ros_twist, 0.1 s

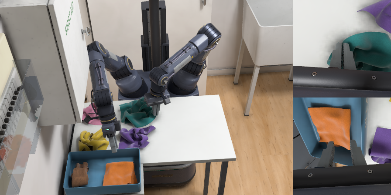R 674 -213 980, 43 13 -89, -90 4 -43, 30. L 414 -27 922, 0 -10 -99, 34 -94 10, 2. Base. Camera 1709 -53 2169, -75 -1 -66, 3 100 -5

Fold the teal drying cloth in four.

right_twist: {linear: {x: -0.028, y: 0.023, z: -0.005}, angular: {x: -0.04, y: 0.05, z: 0.00}}
right_gripper: {position: 0.030}
left_twist: {linear: {x: 0.005, y: 0.037, z: 0.011}, angular: {x: -0.04, y: 0.01, z: 0.13}}
left_gripper: {position: 0.000}
cmd_vel: {linear: {x: 0.000, y: 0.000}, angular: {z: 0.00}}
